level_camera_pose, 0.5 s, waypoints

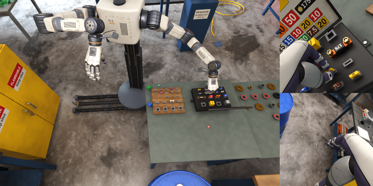R -233 639 519, 0 100 0, -22 0 -98, 96, tips 15 -12 123, 21 106 124, 4 106 125, -13 107 122, -28 104 102. L 491 1069 619, 0 100 -2, 0 2 100, 0, tips 16 -39 123, 16 -53 126, 6 -45 63, -10 -43 56, -22 -42 51. Base. Camera 2019, -3 86 50, 100 4 0
R442660380500600500478500402096t500500500i500500500m500500500r500500500l500500500 L623767405500600498500502600000t500500500i500500500m500500500r500500500l500500500 B500500500

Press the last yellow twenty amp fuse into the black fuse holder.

R442660379500600500478500402096 L622769405500600498500502600000t501481492i505524489
